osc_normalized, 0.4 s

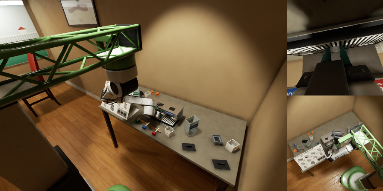R 735 61 53, 71 0 -70, 0 100 0, 31. Base. Camera -32 -439 890, 62 55 -55, 62 -78 -8

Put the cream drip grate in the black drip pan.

[0.002, 0.000, -0.016, 0.000, 0.000, 0.000, -0.52, 0.000, 0.000, 0.000]
